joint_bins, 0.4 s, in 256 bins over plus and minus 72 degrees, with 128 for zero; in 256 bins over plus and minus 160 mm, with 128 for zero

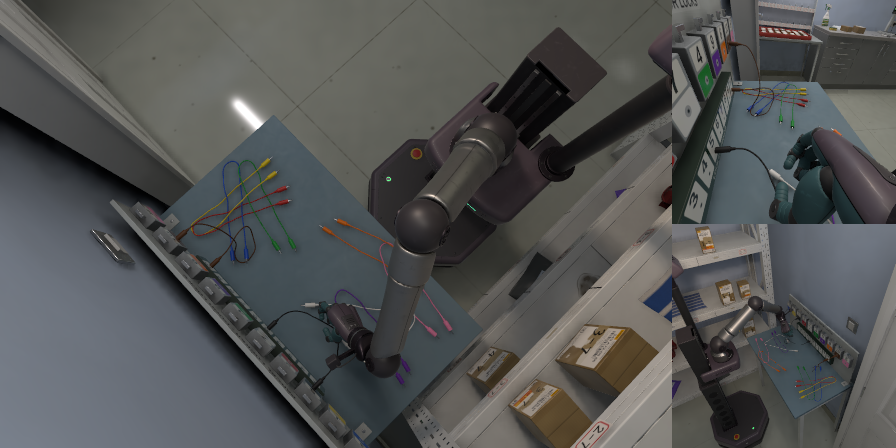R joints -7 58 22 76 117 -78 0, 631 52 146, 44 -18 -88, -44 -90 -4, 8, tips 17 30 106, 18 64 108, 7 43 74, -10 41 64, -22 39 58. Torso joints 746. Base. Camera 570 37 1497, -10 -11 -99, -74 68 0

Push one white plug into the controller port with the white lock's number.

127 146 121 119 132 129 142 21 128 128 128 128 128 128 128 128 128 128 127 130 129 128 129 127 128 128 128
